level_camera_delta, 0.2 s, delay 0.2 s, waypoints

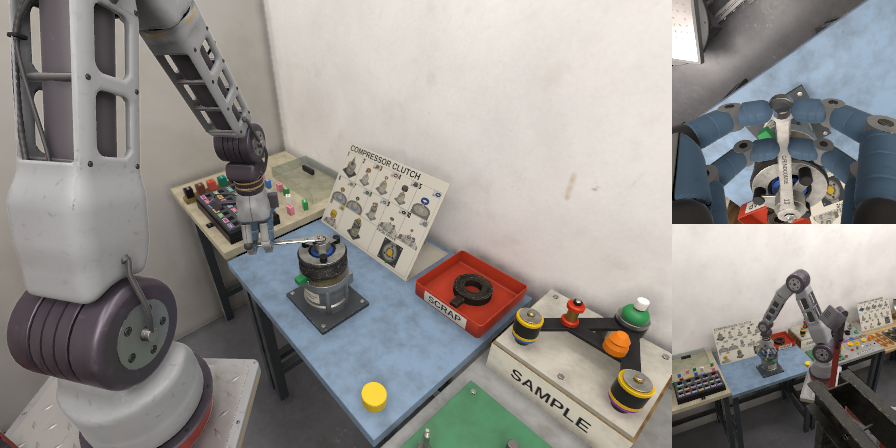R -199 503 660, 0 100 0, -10 0 100, 13, tips 18 -16 130, 18 13 130, -18 10 130, -18 -12 130. Base. Camera 709, -3 56 83, 100 6 0

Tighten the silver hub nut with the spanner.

R506500556500547500487t500512493i500480485m501484490r500517491 B500500500
